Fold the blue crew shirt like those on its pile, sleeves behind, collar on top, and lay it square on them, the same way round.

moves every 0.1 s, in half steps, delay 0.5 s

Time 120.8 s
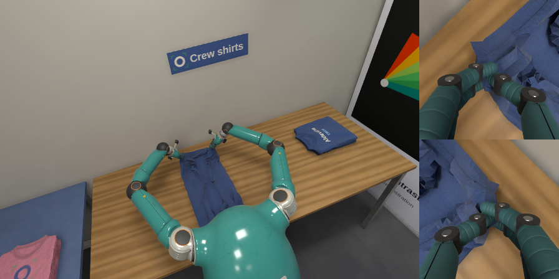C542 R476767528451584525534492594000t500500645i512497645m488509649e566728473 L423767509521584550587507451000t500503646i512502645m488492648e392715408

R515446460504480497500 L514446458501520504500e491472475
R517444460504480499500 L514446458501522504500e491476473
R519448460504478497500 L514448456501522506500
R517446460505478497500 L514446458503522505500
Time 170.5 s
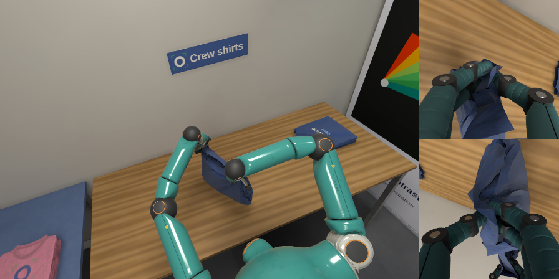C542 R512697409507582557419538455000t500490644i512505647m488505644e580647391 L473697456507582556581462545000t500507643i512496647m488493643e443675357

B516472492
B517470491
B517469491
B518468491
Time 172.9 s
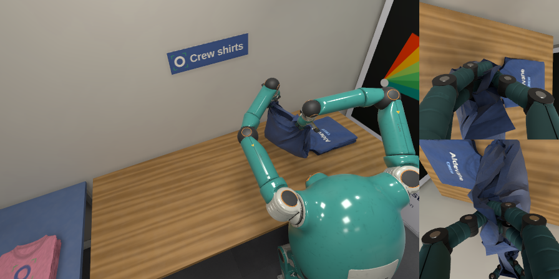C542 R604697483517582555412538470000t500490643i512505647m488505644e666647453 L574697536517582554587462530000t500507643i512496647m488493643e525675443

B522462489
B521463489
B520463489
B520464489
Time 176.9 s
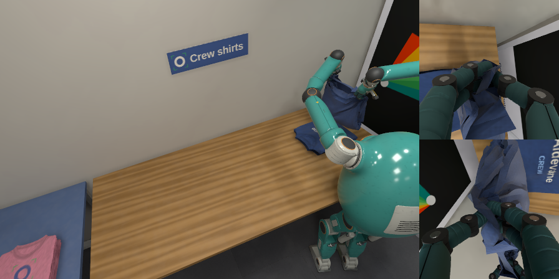C542 R697697535526582551409538485000t500491643i512504647m488505644e756647496 L675697592525582551591462516000t500507643i512496647m488493643e615675510

hold
hold
hold
hold
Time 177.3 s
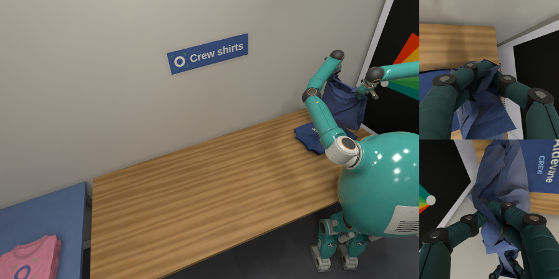C542 R697697535526582551409538485000t500491643i512504647m488505644e756647496 L675697592525582551591462516000t500507643i512496647m488493643e615675510

hold
hold
hold
hold
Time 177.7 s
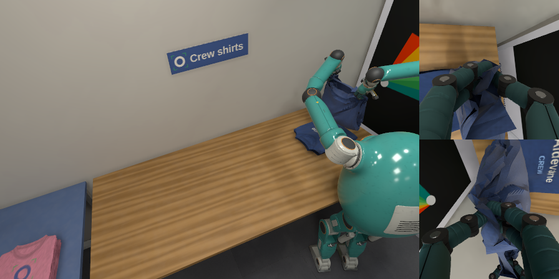C542 R697697535526582551409538485000t500491643i512504647m488505644e756647496 L675697592525582551591462516000t500507643i512496647m488493643e615675510

hold
hold
hold
hold
hold
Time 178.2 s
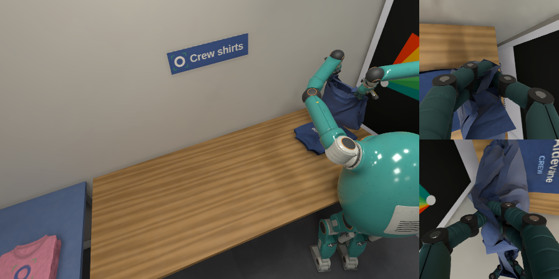C542 R697697535526582551409538485000t500491643i512504647m488505644e756647496 L675697592525582551591462516000t500507643i512496647m488493643e615675510

hold
hold
hold
hold
hold
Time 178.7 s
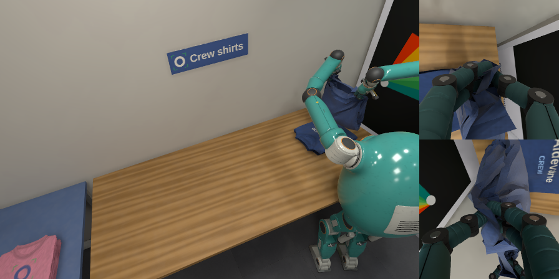C542 R697697535526582551409538485000t500491643i512504647m488505644e756647496 L675697592525582551591462516000t500507643i512496647m488493643e615675510

hold
hold
hold
hold
hold
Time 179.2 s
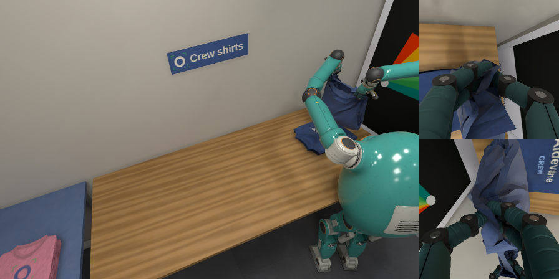C542 R697697535526582551409538485000t500491643i512504647m488505644e756647496 L675697592525582551591462516000t500507643i512496647m488493643e615675510

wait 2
R506498501 L507500503
R513498504 L513500506
R522500508 L520500508
R527500511 L526500509
R531500512 L529502513
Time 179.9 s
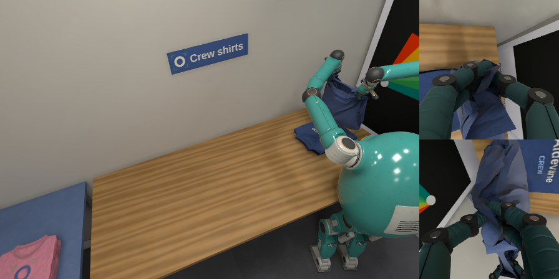C542 R697697535526582551409538485000t500491643i512504647m488505644e756647496 L675697592525582551591462516000t500507643i512496647m488493643e615675510

R533502514 L533502514
R535504513 L533502514
R533502512498498498500 L531502512500500498500
R529502511 L527504513
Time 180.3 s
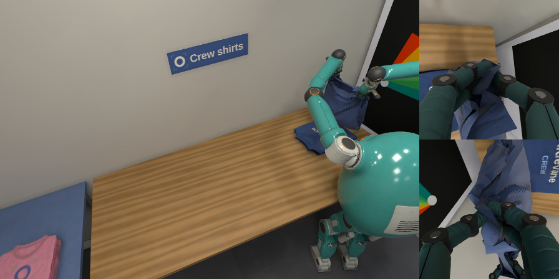C542 R700697536526582551409538485000t500491643i512504647m488505644e758647496 L678697594525582551591462516000t500507643i512496647m488493643e618675510

R527504511 L525504511500498500500
R524506509 L524506509
R522504508 L522506508500500500500
R520506506 L518506509
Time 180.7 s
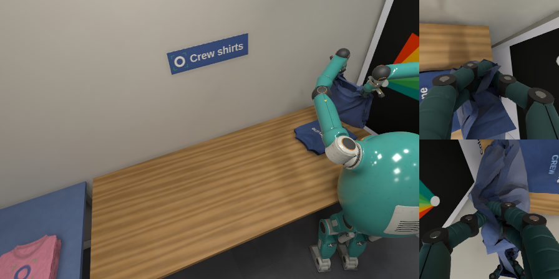C542 R708698540526582551409538484000t500491643i512504647m488505644e766649495 L686698597526582550591462516000t500507643i512496647m488493643e630674510

R518506507 L516506507500500498500
R513508506498500498500 L513508506
R511510504 L511512504498500500500
R509514504 L509516502
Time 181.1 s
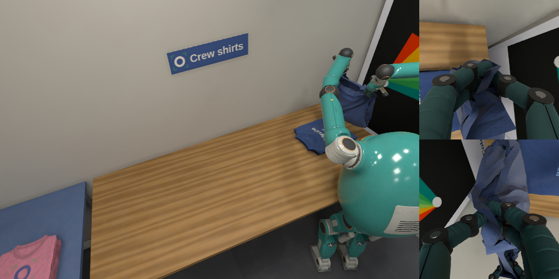C542 R714699542526583550409538483000t500491643i512504647m488505644e771651494 L691699599525583550591462517000t500507643i512496647m488493643e639674509

R509518502498500500500 L509520502498500500500
R509524502498500498500e506502499 L507526505498498498500
R507530503e504504501 L509530502
R504530501498500498500 L505530503498500498500
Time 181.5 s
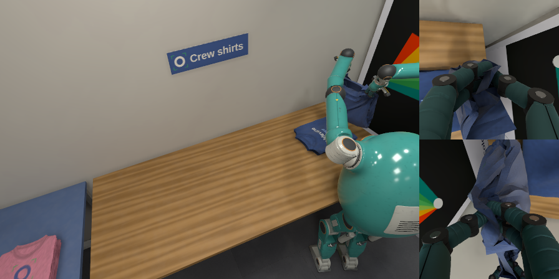C542 R717700543526583549409539483000t500491643i512504647m488505644e773652494 L694700601526583550591461517000t500507643i512496647m488493643e644674508

R502528500 L500526502
R502518500 L502518500
R500514500 L498514500
L500506500
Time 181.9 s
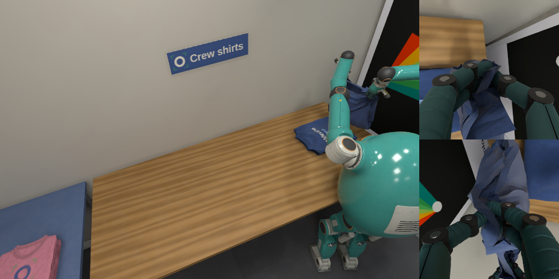C542 R719705544527583548410539483000t500491643i512505647m488505644e775653494 L696705601526583548590461518000t500507643i512496647m488493643e650676508

R500502498
hold
hold
hold
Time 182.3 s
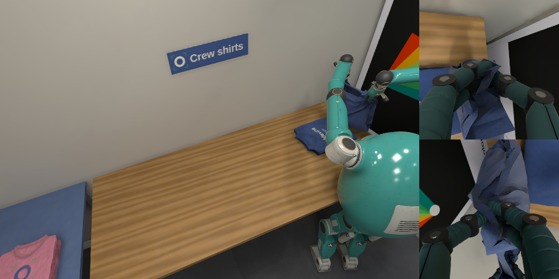C542 R719710544527584548410539482000t500491643i512505647m488505644e775655496 L696711601527584548590461518000t500507643i512496647m488493643e647679509

hold
hold
hold
hold
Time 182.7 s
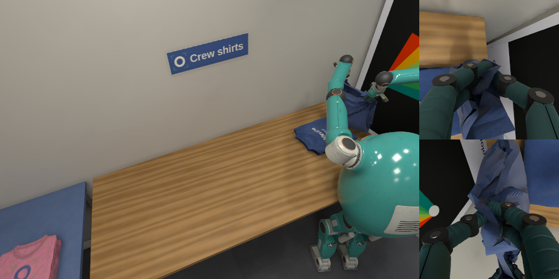C542 R719711544527584548410539482000t500491643i512505647m488505644e775656496 L697711601527584548590461518000t500507643i512496647m488493643e647680509

hold
hold
hold
hold
hold
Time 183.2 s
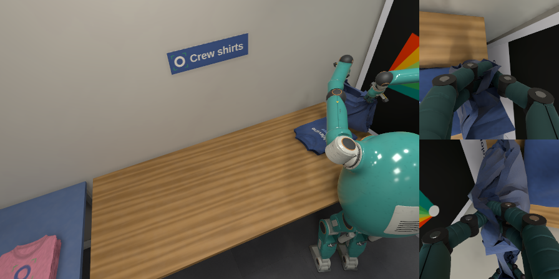C542 R719711544527584548410539482000t500491643i512505647m488505644e775656496 L696711601527584548590461518000t500507643i512496647m488493643e647680509

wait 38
R500506500 L500506500
R500512500498500500500 L500512500498500500500
R500520500 L498520500
R498524498498500498500 L500524500498500498500
R495530497 L494532499
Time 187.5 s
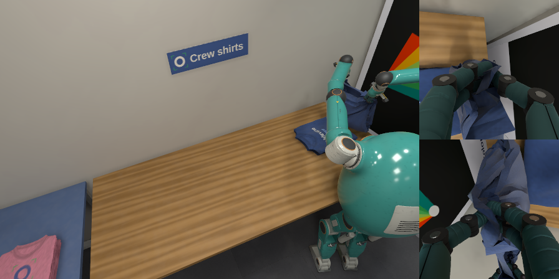C542 R719711544527584548410539482000t500491643i512505647m488505644e775656496 L696711601527584548590461518000t500507643i512496647m488493643e647680509

R493534497498500498500 L493532497500500498500
R487534494498500498500 L485534497500500498500
R482532493499500496500 L482532493497502496500
R478530492 L476530492
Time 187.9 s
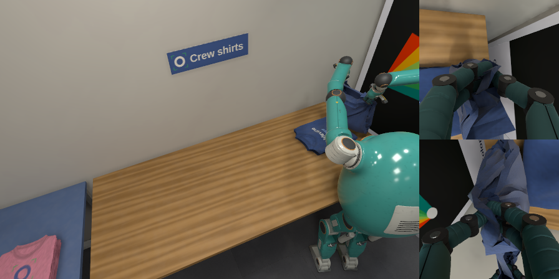C542 R719714544527584547410539482000t500491643i512505647m488505644e775657497 L697714601527584547590461519000t500507643i512496647m488493643e647681510

R475530489500500498500 L474528491
R473526489498500498500 L474526491497500496500
R473524489 L473524489
R473522489498502498500 L471522489
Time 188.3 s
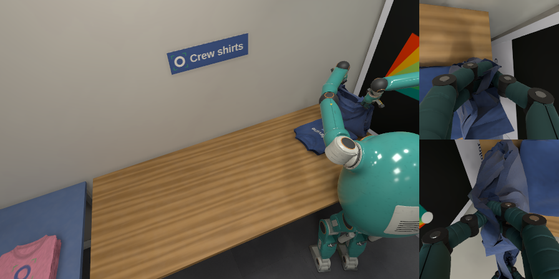C542 R717722543528585545410540481000t500491643i512505647m488505644e773660499 L694722601528584546590460519000t500507643i512496647m488493643e640685512

R473522489497502496500 L471522489498500498500
R471522487497500496500 L471522489
R469522488498500498500e465504509 L469522490497502496500
R469522488498500498500 L469520488
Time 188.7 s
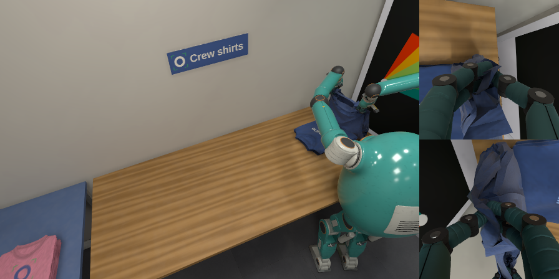C542 R712728541530584545411542481000t500491643i512504647m488505644e767663503 L689728599530585544589458519000t500507643i512496647m488493643e629690513

R469520488498500498500 L469520488498500498500
R471522487498500498500 L469522490498500498500
R471522487498500498500 L469524490495500497500
R471524487497500496500 L471522489
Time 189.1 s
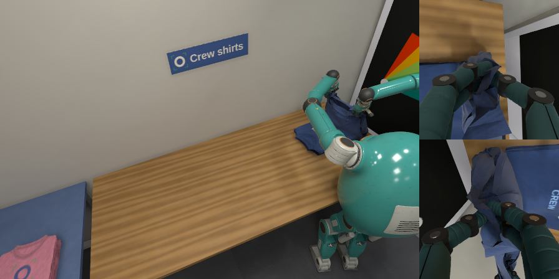C542 R706733539532585543412543480000t500491643i512504647m488505644e760665506 L683733596531585543588458520000t500507643i512496647m488493643e620693513

R471524487497500496500 L471522489497500496500
R471522489498500498500 L471522489497502496500
R471522489498500498500 L471524489497502496500
R471524489497502496500 L471522489497500496500
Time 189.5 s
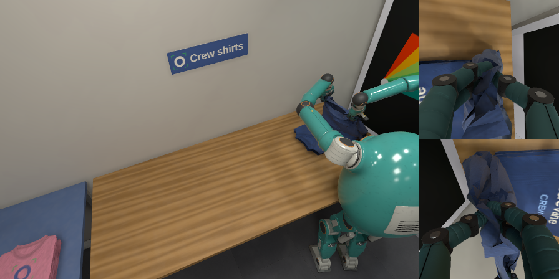C542 R699738536533585541412544480000t500491643i512504647m488505644e752667507 L677738594533585541588456520000t500507643i512496647m488493643e612697512

R471524487497502496500 L471524489497500496500
R471522489497500496500 L471522489
R473524489497500496500 L471522489497502496500
R473524489497500496500 L471522489
